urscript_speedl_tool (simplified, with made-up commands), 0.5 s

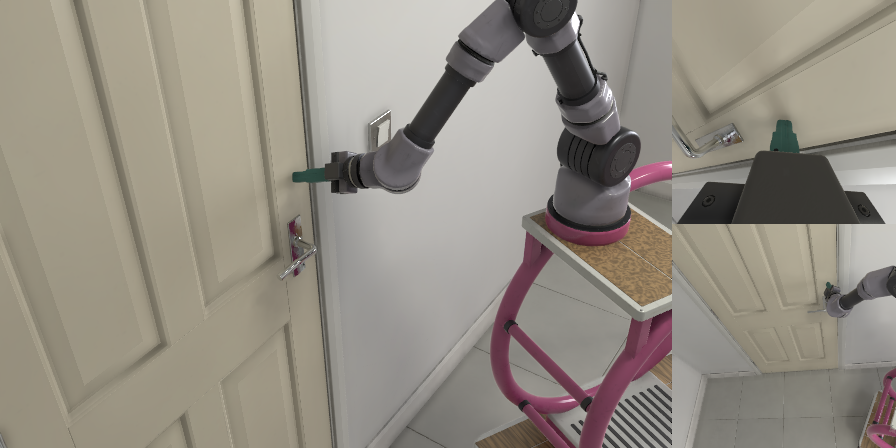R -123 833 1363, -82 33 47, 4 -78 62, 0. Camera 2014, -3 57 82, 100 5 0

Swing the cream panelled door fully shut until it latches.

speedl(in_tool([-0.009, -0.028, -0.082, -0.01, 0.01, 0.00]), a=5)
rq_move(128)
